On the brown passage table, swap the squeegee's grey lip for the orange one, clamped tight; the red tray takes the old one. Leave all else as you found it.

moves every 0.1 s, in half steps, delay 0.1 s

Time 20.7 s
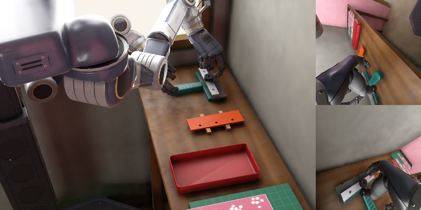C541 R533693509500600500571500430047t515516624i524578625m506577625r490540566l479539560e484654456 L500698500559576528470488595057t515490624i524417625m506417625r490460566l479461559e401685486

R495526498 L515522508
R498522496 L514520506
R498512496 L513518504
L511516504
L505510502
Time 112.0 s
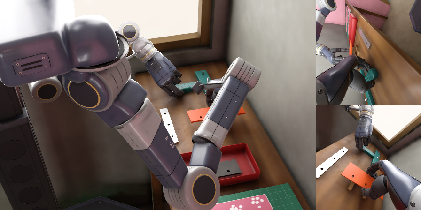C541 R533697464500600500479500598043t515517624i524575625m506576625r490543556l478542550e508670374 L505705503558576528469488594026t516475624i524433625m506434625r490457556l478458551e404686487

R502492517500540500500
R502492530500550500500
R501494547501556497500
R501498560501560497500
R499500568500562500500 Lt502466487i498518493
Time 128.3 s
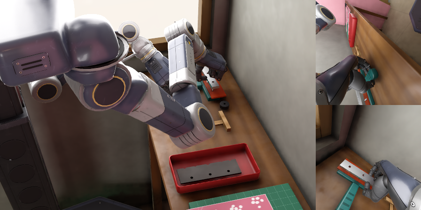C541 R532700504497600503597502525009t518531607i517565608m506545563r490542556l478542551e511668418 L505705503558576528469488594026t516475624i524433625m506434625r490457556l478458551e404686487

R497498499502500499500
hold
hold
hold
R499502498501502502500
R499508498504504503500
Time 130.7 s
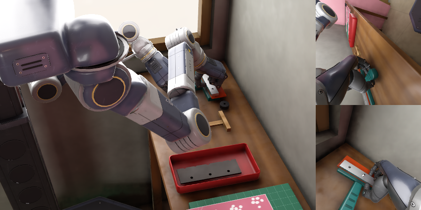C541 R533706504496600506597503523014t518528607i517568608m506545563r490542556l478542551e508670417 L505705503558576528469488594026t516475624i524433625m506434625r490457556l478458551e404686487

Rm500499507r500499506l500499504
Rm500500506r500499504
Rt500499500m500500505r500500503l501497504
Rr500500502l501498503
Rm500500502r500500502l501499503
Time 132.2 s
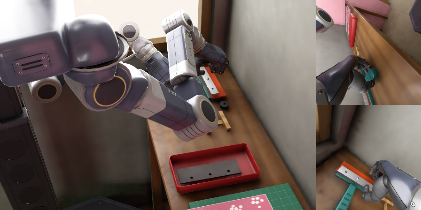C541 R532694504499600500597501523021t517522606i517572608m506544574r490540566l479539560e512665422 L505705503558576528469488594026t516475624i524433625m506434625r490457556l478458551e404686487

hold
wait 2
Rt500498504i500503505m500500504
Rt501489513i501514514m499504522
Rt502477517i503525516m498527543
Rt498470511i504527509m500552544
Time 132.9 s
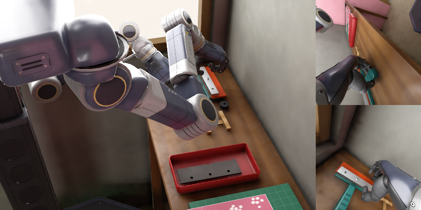C541 R532693504500600500597500523033t518516616i517582619m506544589r490540566l479539560e513664422 L505705503558576528469488594026t516475624i524433625m506434625r490457556l478458551e404686487

Rt498477504i505515503m501555527
Rt497488499i505506500m502537507
Ri503503500m501516500
hold
R500498496t500507501i501497500m500495500
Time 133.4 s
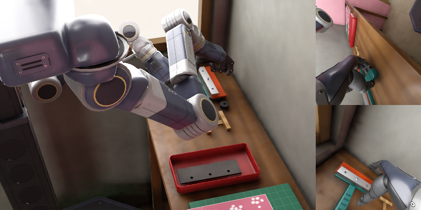C541 R532693504500600500597500523096t515488623i523604625m506605625r490540566l479539560e513664422 L505705503558576528469488594026t516475624i524433625m506434625r490457556l478458551e404686487

R508496480t500515501i500487501m500488500
R516496461t500516501i500486501m500488500
R527494435500502500500t500513500i500488500m500488500
R536492417500504500500t500513500i500489500m500488500e502520434
R533500423500504500500t500508500i500489500m500488500e499518436
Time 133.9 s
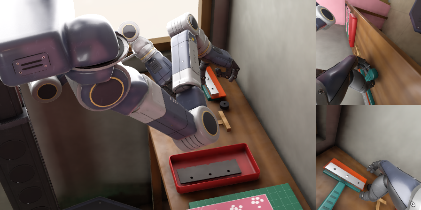C541 R536692495500600500598500522071t515505624i524590626m506592625r490540566l479539560e513667415 L505705503558576528469488594026t516475624i524433625m506434625r490457556l478458551e404686487

R526510440t500507500i500490500m500489500
R514522466500502500500t500504500i500495500m500495500
R504526489i500497500m500496500
R497518499t500499500m500499500
R497506499t500505499i500496499m500496499r500500499l500500499
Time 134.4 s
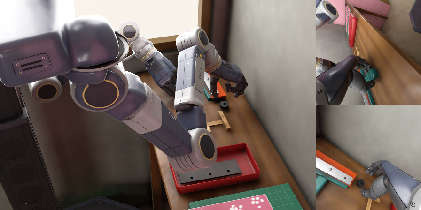C541 R542696482500600500598500520047t515516624i523577626m506577626r490540566l479539560e510672403 L505705503558576528469488594026t516475624i524433625m506434625r490457556l478458551e404686487

Rt500502500i500499500m500499500r500501500l501500500
Rt500506500i500497500m500497500
Rt500499500i500501500m500501500r500500501
Rt500499500
hold
hold
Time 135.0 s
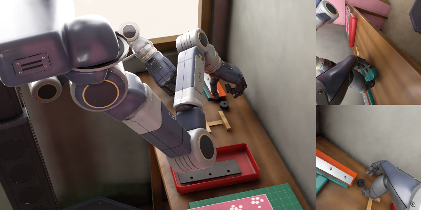C541 R542697482500600500598500520043t515518624i523575625m506576625r490540566l479539560e510673403 L505705503558576528469488594026t516475624i524433625m506434625r490457556l478458551e404686487

R499512498
R499528498
R498532501
R497530499498500501500
R497528499 Lt502466487i497518494
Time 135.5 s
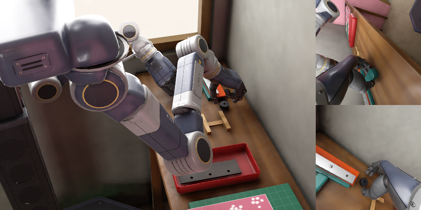C541 R542702482500600500598500520043t515518624i523576625m506576625r490540566l479539560e508674402 L505705503558576528469488594026t516475624i524433625m506434625r490457556l478458551e404686487

R499522498
R499512498
hold
hold
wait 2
Rt500508500i500492500m500492500
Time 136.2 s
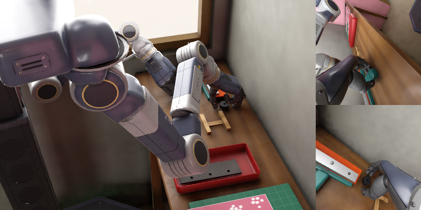C541 R542707482499600499598501520043t515518624i523576625m506576625r490540566l479539560e506675401 L505705503558576528469488594026t516475624i523433625m506434625r490457556l478458551e404686487

Rt500511500i500489500m500488500
Rt500511500i500489500m500488500
Rt500504500i500499500m500499500
Rt501504499i500498499m500500499r500500499l500500499
Rt501512496i499495498m500496497r500500497l500500498
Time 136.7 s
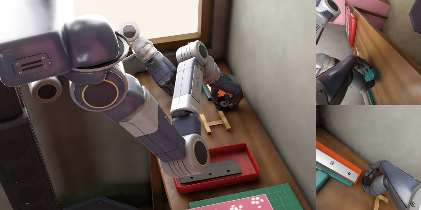C541 R542706482499600499598501520026t515527624i524567625m506567625r490540566l479539560e506675401 L505705503558576528469488594026t516475624i523433625m506434625r490457556l478458551e404686487

Rt502517495i499490498m500491497l500500497
Rr500500497
Rt501516495i499489497r500500497l501500497
Rt501517495i498489497m500492497r500500497
Rr500500497l501501498
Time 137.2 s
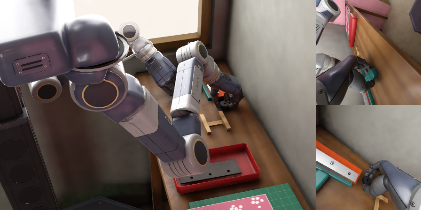C541 R542707482499600499598501520022t515529624i524566625m506565625r490540562l479539556e506675401 L505705503558576528469488594026t516475624i523433625m506434625r490457556l478458551e404686487

Rr500500497l500500498
hold
R499492498t502518495r500501498l500500498
R499480498
R500466500e516488505
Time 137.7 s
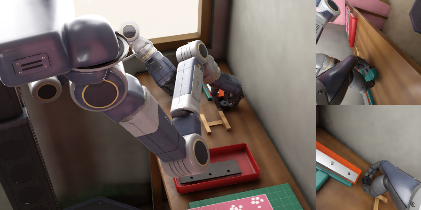C541 R542705482499600499598501520022t515529624i524566625m507565624r491540558l479539553e506675401 L505705503558576528469488594026t516475624i523433625m506434625r490457556l478458551e404686487

R498456501r499501499l500501499e522484509
R497456499e519486511
R499464498e513488509
R499476498r500501499l500501499
Lt501466487i499517494
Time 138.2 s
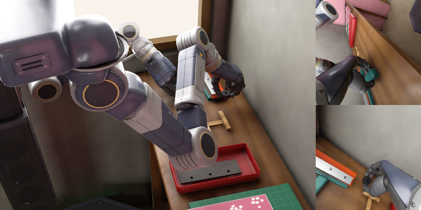C541 R542695482499600499598501520022t515529624i524566625m507565624r490541557l479540551e511672403 L505705503558576528469488594026t516475624i523433625m506434625r490457556l478458551e404686487

hold
hold
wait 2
R496498506500488500500
R493498513500474500500
R491498518500460500500
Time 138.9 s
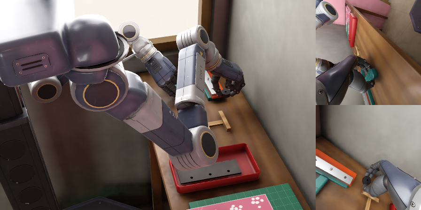C541 R542695483499600499597501523022t515529624i524566625m507565624r490542556l478541551e511671403 L505705503558576528469488594026t516475624i524433625m506434625r490457556l478458551e404686487

R488500524502448499500
R486500530503442501500e512492480
R486498530501440502500e519486484
R488498529500440500500e519484488
R489498530501440502500e521482494
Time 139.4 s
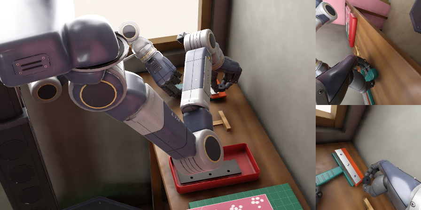C541 R539695490499600499575501566022t515529624i524566625m507565624r490542556l478541551e514670399 L505705503558576528469488594026t516475624i524433625m506434625r490457556l478458551e404686487

R486498530501438502500e521478498
R486498530501438502500e522476504
R487500531501440502500t503518495m499492498r500501499l500501500e524474512
R487500531501440502500e526472520
R486498530501440502500
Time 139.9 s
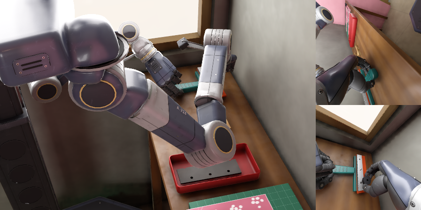C541 R536695499499600498525502597022t515529624i524566625m506565625r490542556l478541551e520663400 L505705503558576528469488594026t516475624i524433625m506434625r490457556l478458551e404686487

R486498530503440501500
R486498530503440501500
R487498527501444502500
R490498521501456502500
R493498513500470500500
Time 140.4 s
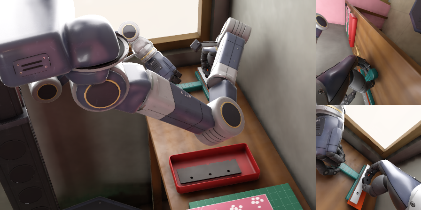C541 R533695507499600498474501597022t516529624i524566625m506565625r490543556l478542551e525655411 L505705503558576528469488594026t516475624i524433625m506434625r490457556l478458551e404686487

R496498504502486499500
hold
R499500498500500500500
hold
Rt501518494m500493497
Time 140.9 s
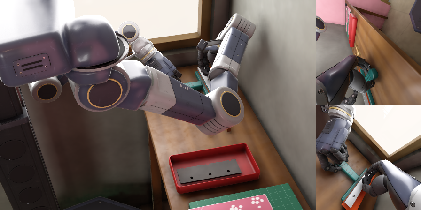C541 R532695509498600499456501590022t516529624i524566625m506565625r490543556l478542551e525653415 L505705503558576528469488594026t516475624i524433625m506434625r490457556l478458551e404686487

hold
hold
hold
hold
R498500496
Rt500517495
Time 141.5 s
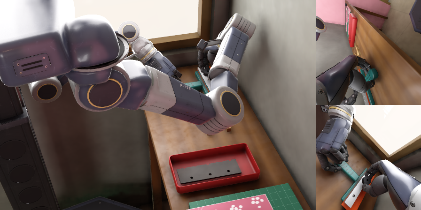C541 R532695509498600498456501590022t516529624i524566625m506565625r490543556l478542551e525653415 L505705503558576528469488594026t516475624i524433625m506434625r490457556l478458551e404686487

hold
R499498498
hold
R499500498
R499506498
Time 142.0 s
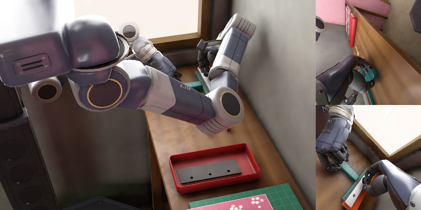C541 R532695509499600498456501590022t515529624i524566625m506565625r490543556l478542551e525653415 L505705503558576528469488594026t516475624i524433625m506434625r490457556l478458551e404686487

R501512497498498501500
R501514497 Lt502466487
R499512498
R497508499
hold
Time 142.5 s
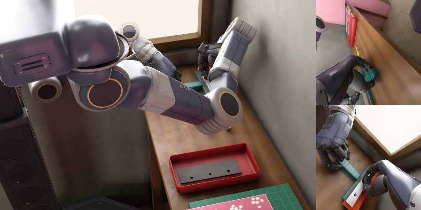C541 R532698509498600498455501589022t515529624i524566625m506565625r490543556l478542551e524654416 L505705503558576528469488594026t516475624i524433625m506434625r490457556l478458551e404686487

hold
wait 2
R499500498504502498500t502523492i498486496m500491497
R499500498504504496500t502524491i498486495
R499500498503506496500t502526491i498484495m500489496
R499500498501508497500
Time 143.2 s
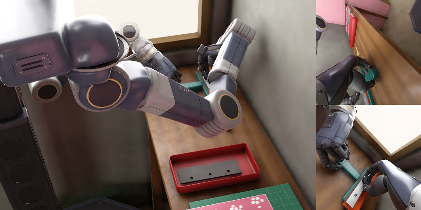C541 R532698509499600499457500590021t514529624i524566625m506565625r490543556l478542551e524655414 L505705503558576528469488594026t516475624i524433625m506434625r490457556l478458551e404686487

R499500498499510498500
R499500498500518500500e501502488
R499502498500548500500
R499502498500578500500
R499502498500590500500t505526491
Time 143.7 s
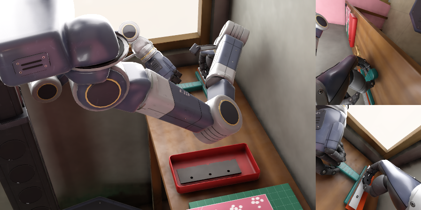C541 R532698509500600499477501597021t513529624i524565625m506565625r490543556l478542551e523657410 L505705503559576528469488594026t516475624i524433625m506434625r490457556l478458551e404686487

R499502498499592498500
R499502498499594498500
R499502498499598498500
R499500498499600498500e476508555
R500500500499602498500
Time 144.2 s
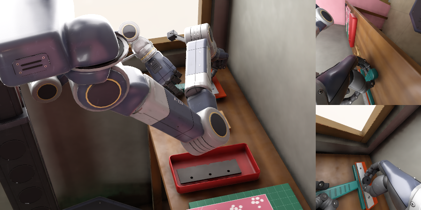C541 R532698509500600500553501585021t514529624i524565625m506564625r490543556l478542551e517665411 L505705503558576528469488594026t516475624i524433625m506434625r490457556l478458551e404686487

R502500499499602498500
R499500498499602498500e472478586
R499500498499602498500
R501500497499602498500t506527490
R499500498500600500500 Lt503466487i497517494
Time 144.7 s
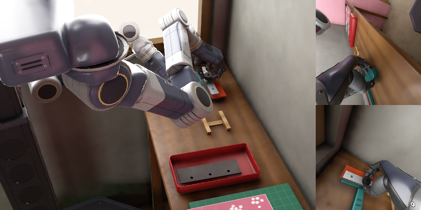C541 R532698509500600500600500495021t514528624i524564625m506564625r490543556l478542551e509661433 L505705503559576528469488594026t515475624i524433625m506434625r490457556l478458551e404686487

R499500498500596500500
R499500498497574499500
R498500496498538501500
hold
hold
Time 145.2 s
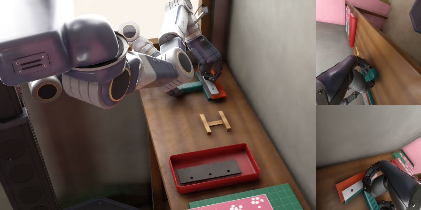C541 R532698509500600500571500430021t514528624i524564625m506564625r490543556l478542551e500650451 L505705503559576528469488595026t515475624i523433625m506433625r490457556l478458551e404686487

hold
hold
R499500498500498500500t503515496i498492498m500494498
R499500498500494500500t500501500i500499500m500499500
R499500498500492500500t500499500i500501500m500501500
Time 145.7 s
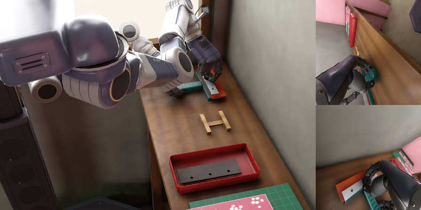C541 R532698509500600500572500430021t515528624i524565625m506564625r490543556l478542551e500650451 L505705503559576528470488595026t515475624i523433625m506434625r490457556l478458551e404686487

R499500498500484500500t500498500i500502500m500503500e513508487
R499500498500450500500t500497500i500504500m500504500
R501500497500416500500t500495500i500505500m500506500r500499502l500499501
R498500496500402500500r500498504l500498504
R498498496500400500500t500498500r500498507l501497504e540538410
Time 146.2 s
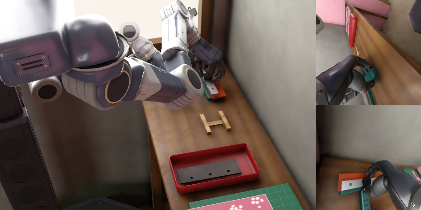C541 R532699509500600499596500471033t515522624i524570626m506570625r490542557l478541551e505657442 L505705503558576528470488595026t515475624i523433625m506434625r490457556l478458551e404686487

R498498496500400500500l501499505
R496500497501398502500t500501500
R497500499501398502500r500500502l500500503e527516417
R499498498500400500500r500500502
R499498498500400500500r500500502l500500502
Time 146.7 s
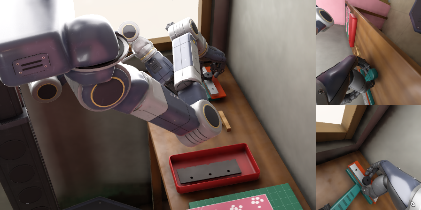C541 R532699509500600499577501563035t515522624i524571626m506572625r490540563l478539558e514665418 L505705503558576528469488595026t515475624i523433625m506434625r490457556l478458551e404686487

R500498500501400502500r500500502e530480453
R502498499501402502500
R504498498501406502500l501499501
R502498499501408502500
R502496499501410502500
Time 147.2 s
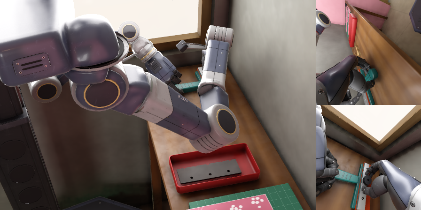C541 R532699509501600499495501600035t515522624i524571626m506572625r490540566l479539560e522660408 L505705503558576528469488594026t516475624i523433625m506434625r490457556l478458551e404685487

R498494501502432504500
R498496501501470502500
R498498501500494500500
hold
R499498498
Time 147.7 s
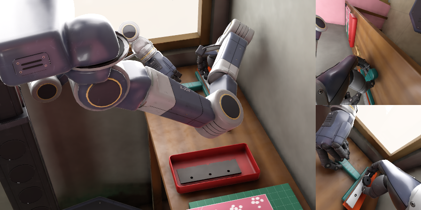C541 R532698509500600500457500590035t515522624i524571626m506572625r490540566l479539560e525654414 L505705503558576528469488594026t516475624i523433625m506434625r490457556l478458551e404685487

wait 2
Rt500501500i500498500m501499500
R499498498500502500500t500509500i500494500m501491500
R499498498500504500500t500510500m500489500
R496500497500504500500t500505500i500494500m500495500
R496500497500506500500t500501499i500498499
R499500498500510500500t501511496i499495498m500494497r500500499l500501499
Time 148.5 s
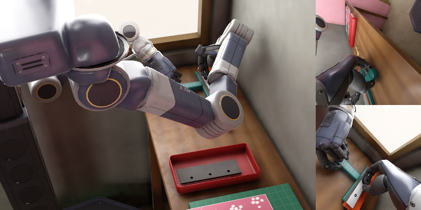C541 R532698509500600500459500591024t515527625i524567626m507566626r490540566l479539560e524655413 L505705503558576528469488594026t516475624i523433625m506434625r490457556l478458551e404685487

R499500498500520500500t503522493i498491497m499489495r500500497l500500497
R496500497500548500500t504529490i498487496m499486494e485530479
R498500496500576500500t503524492i498489497m499488495r500500497l501500497
R499498498500588500500t503521493i498490497m500489496r500500497l501501497
R497498499499590498500t504523492i498488497m500487495
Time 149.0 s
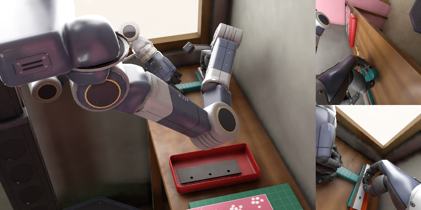C541 R532698509500600500495500600021t514529624i524565625m506565625r490540563l479539557e521661408 L505705503558576528469488595026t515475624i523433625m506434625r490457556l478458551e404686487

R498500501499594498500t504526491i498487496m500486495r500500497l500500498
R498500501500598500500r500500497l500500498
R497498499500600500500l500500498
R500498500499600498500r499501498l500501498
R500500500499600498500
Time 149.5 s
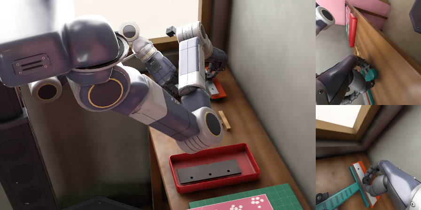C541 R532698509499600500575501566021t514529624i524565625m506565626r491540558l479540553e514667415 L505705503558576528470488595026t515475624i523433625m506434625r490457556l478458551e404686487

R499498498499602498500
R499498498499602498500r500501499l500501499e473464592
R500498500499600498500
R499498498500598500500
R499498498500598500500t505527490r500501499
